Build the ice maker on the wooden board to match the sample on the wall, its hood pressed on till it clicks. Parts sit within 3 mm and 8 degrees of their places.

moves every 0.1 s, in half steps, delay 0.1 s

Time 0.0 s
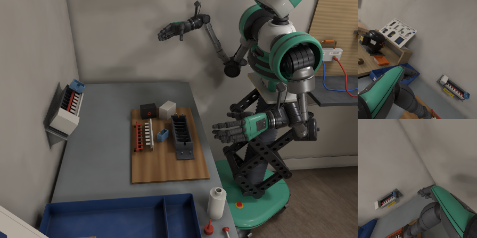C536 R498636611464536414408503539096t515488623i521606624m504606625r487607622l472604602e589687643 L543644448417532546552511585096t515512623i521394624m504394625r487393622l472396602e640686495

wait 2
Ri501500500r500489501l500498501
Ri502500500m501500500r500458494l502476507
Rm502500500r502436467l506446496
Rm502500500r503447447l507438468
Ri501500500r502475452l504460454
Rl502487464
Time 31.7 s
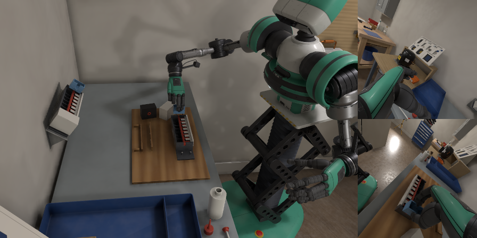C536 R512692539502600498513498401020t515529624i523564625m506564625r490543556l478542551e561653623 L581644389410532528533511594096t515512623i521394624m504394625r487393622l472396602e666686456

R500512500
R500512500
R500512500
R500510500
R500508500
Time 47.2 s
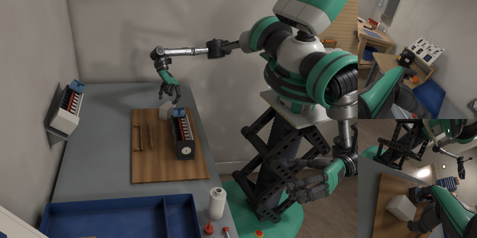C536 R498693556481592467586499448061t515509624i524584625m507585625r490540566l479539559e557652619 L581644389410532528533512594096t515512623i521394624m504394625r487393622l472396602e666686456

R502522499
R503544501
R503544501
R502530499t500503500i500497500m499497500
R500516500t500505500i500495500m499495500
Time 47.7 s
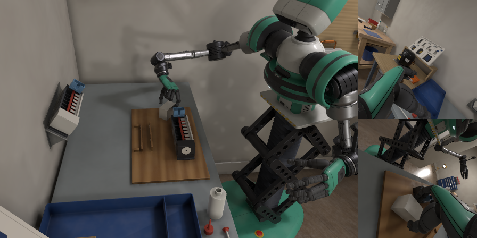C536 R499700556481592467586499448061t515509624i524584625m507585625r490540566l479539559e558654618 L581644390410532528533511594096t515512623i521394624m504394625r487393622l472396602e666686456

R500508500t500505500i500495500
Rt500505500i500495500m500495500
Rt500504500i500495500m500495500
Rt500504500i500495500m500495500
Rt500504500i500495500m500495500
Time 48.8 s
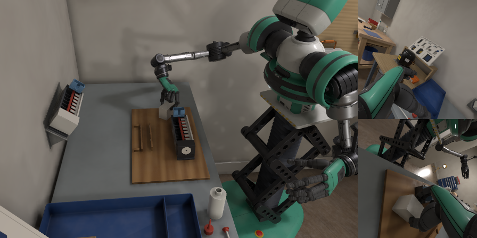C536 R499702555481592467586499448040t515519624i524573625m506574625r490540564l479539557e558655618 L581644389410532528533511594096t515512623i521394624m504394625r487393622l472396602e666686456

R500472500t503535489i498481495m499482494r500500497l501501498
R502444499l501501498
R503418497499502498500r500500497l501501498
R506404483497506499500r500500497l500500498
R514406463497514499500e492478507
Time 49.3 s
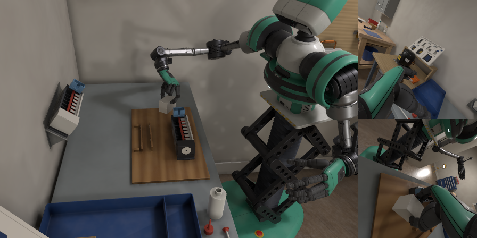C536 R499690555481592467585499448039t515519624i524573625m506573625r490540561l479540555e557652619 L581644390410532528533511594096t515512623i521394624m504394625r487393622l472396602e666686456

R522424434497524497500r500501497l500500498e497490503
R529448408495532498500e499504498
R533474395493538498500
R535492390490540497500r499501499l500501499
R536500388490540497500
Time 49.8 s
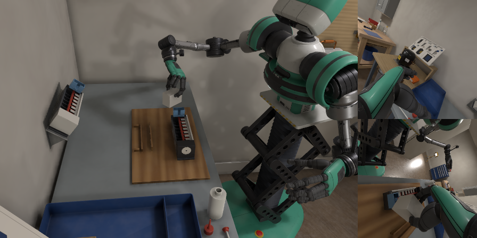C536 R506673533473592470567496426039t515519624i524573625m506573625r490541557l479540552e556652618 L581644389410532528533511594096t515512623i521394624m504394625r487393622l472396602e666686456

R536500386491542499500
R538500385490542502500r500501499l500501499
R538500385490540502500
R536502388490540502500
R533504391491540504500
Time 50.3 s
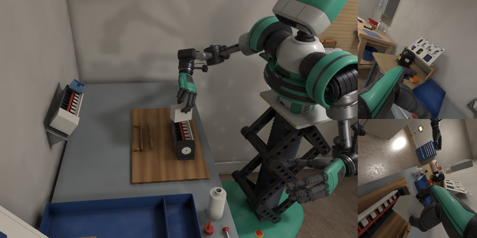C536 R516673503463590476535489407039t515519624i524573625m506573625r490543556l478542551e553660606 L581644389410532528533512594096t515512623i521394624m504394625r487393622l472396602e666686456

R530520410493532503500
R523536431494524502500
R515540460497516503500
R506532483
R500518496
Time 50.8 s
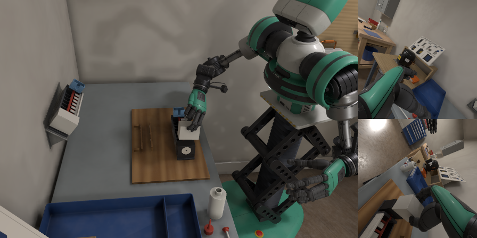C536 R522679485457588482512486402039t515519624i524573625m506573625r490543556l478542551e555667594 L581644389410532528533511594096t515512623i521394624m504394625r487393622l472396602e666686456

R500510500500500500500
hold
R500502500
hold
hold
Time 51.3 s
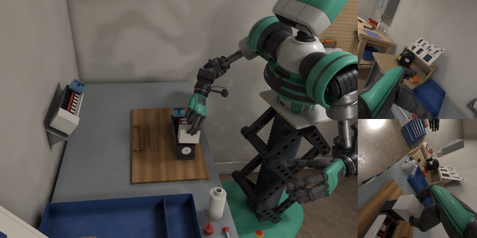C536 R522681484457588482512486402039t515519624i524573625m506573625r490543556l478542551e555668594 L581644389410532528533511594096t515512623i521394624m504394625r487393622l472396602e666686456

hold
R498502501
R494506500504500499500
R494508500
R496508500502500499500
R499508498
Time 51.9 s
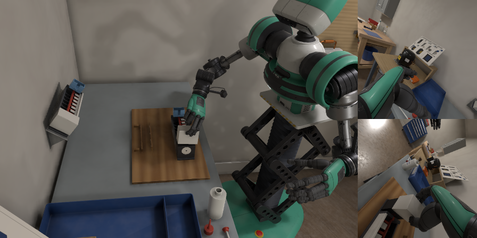C536 R521683485457589483512487402039t515519624i524573625m506573625r490543556l478542551e555668594 L581644389410532528533511594096t515512623i521394624m504394625r487393622l472396602e666686456

R499504496
R495502493
R491500493500500496500
R491502493504498488500
R493504492510498488500
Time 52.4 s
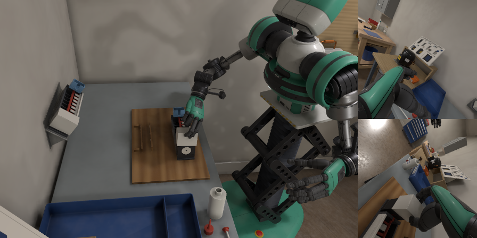C536 R519684483460590484512488401039t515519624i524573625m506573625r490543556l478542551e554668592 L581644389410532528533511594096t515512623i521394624m504394625r487393622l472396602e666686456

R496504489518500495500
R502504489520500501500
R503506492513500501500
R502508499
hold
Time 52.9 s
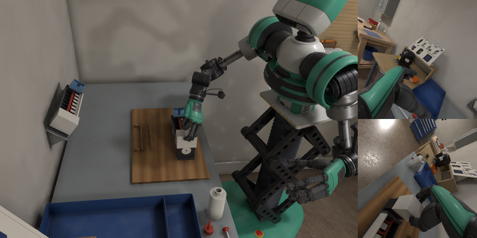C536 R519686481463593496512501401039t515519624i524573625m506573625r490543556l478542551e551665585 L581644389410532528533511594096t515512623i521394624m504394625r487393622l472396602e666686456

hold
hold
hold
R500506500
R500522500
R500534500
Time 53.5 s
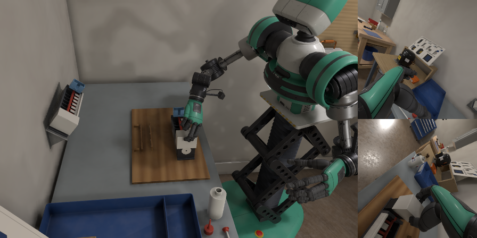C536 R519687482463593496512500401039t515519624i524573625m506573625r490543556l478542551e551665585 L581644389410532528533511594096t515512623i521394624m504394625r487393622l472396602e666686456

R500536500
R500532500
R500528500
R501522502
R501516502
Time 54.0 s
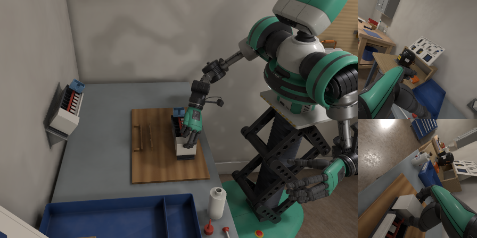C536 R519697481463593496512500401039t515519624i524573625m506573625r490543556l478542551e554668586 L581644389410532528533511594096t515512623i521394624m504394625r487393622l472396602e666686456

R500514500
R500514500
R500516500
R499520503
R499526503
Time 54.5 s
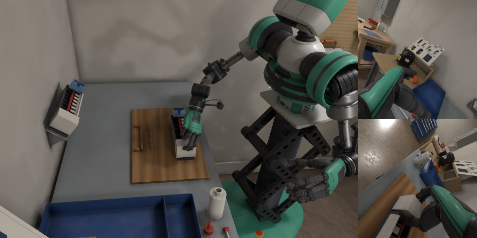C536 R519698481462592495512500401039t514519624i524573625m506573625r490543556l478542551e554669586 L581644390409532528533512594096t515512623i521394624m504394625r487393622l472396602e666686456

R499530503
R499534503
R497534503
R497536503
R497538503
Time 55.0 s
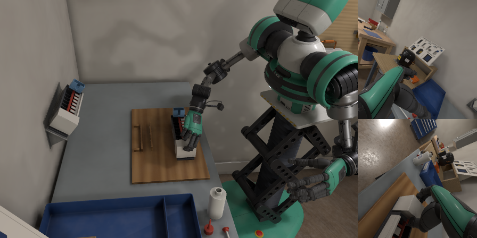C536 R519699481461592494512499401039t512519624i523572625m505573624r490543556l478542551e555669586 L582644390409532528533512594096t515512623i521394624m504394625r487393622l472396602e666686456

R497538503505500496500
hold
hold
R496506501503500497500t506533490i499485497m500486496
R497508503t504522495i499490498m500491498
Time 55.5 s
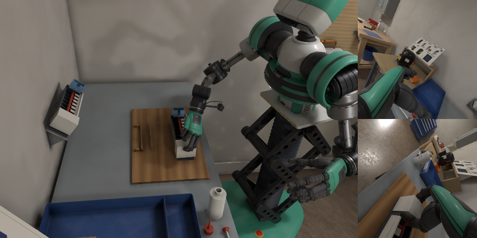C536 R519699481461592495511499401039t511518624i523571624m505572624r490543556l478542551e554669586 L582644390409532528533512594096t515512623i521394624m504394625r487393622l472396602e667686456

R497510503t501507499i500496499m500496499
R500504504t499500500i499500500m499500500
R499502503t499499500i500501500m500501500
R496500501t499498500i500501500m500501500
R496498501502500499500t500498500i500502500m500502500
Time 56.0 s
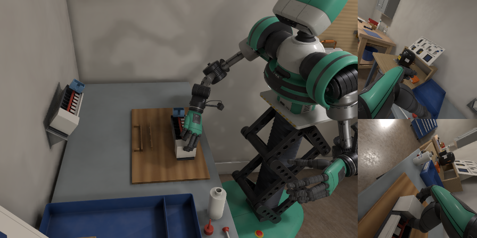C536 R519699481462592496512500401043t512516624i523573625m505574624r490543556l478542551e554669586 L581644389409532528533511594096t515512623i521394624m504394625r487393622l472396602e666686456

R499494503t500496500i500503500m500503500
R501486502t501492500i500510500m500510500r500500503l500498504
R502476499t502489500i500517500m501516500r500499504l500499503
R503454501t503491500i500512500m501512500r500498507l501498506
R506432504m501505500r500499504l500500503
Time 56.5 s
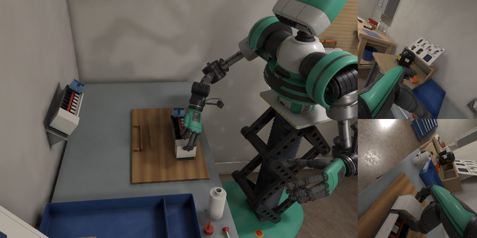C536 R519696482462593496511501401060t512509624i523584625m505584625r490542558l478541553e553668586 L581644390410532528533512594096t515512623i521394624m504394625r487393622l472396602e666686456

R518420514r500500504l500500503
R528420524t501500500r500500502l500500502
R524432523r500500502
R516450515r500500502
R509474507r500500502l501500501
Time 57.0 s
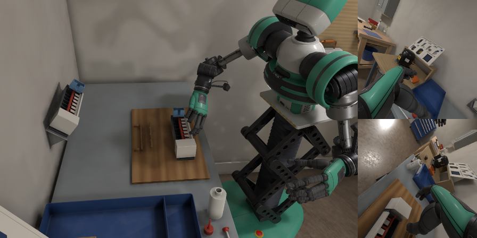C536 R524675486462592496511500401071t515504624i523590625m506589625r490541564l478540558e549662587 L581644390410532528533512594096t515512623i521394624m504394625r487393622l472396602e666686456

hold
Rr500499501
Rl500499501
hold
hold
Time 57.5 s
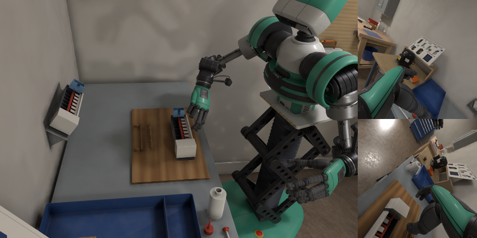C536 R525674487462593496511501401071t515504624i523590625m506589625r490540566l479540559e549662587 L581644389410532528533511594096t515512623i521394624m504394625r487393622l472396602e666686456

hold
hold
hold
hold
hold
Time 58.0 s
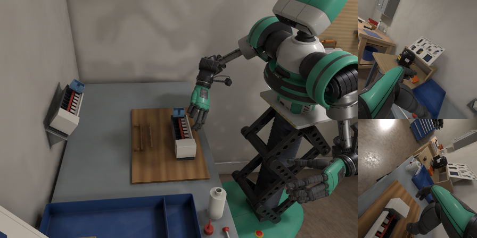C536 R525674487462593496511501401071t515504624i523590625m506589625r490540566l478539560e549662587 L581644389410532528533511594096t515512623i521394624m504394625r487393622l472396602e666686456

done
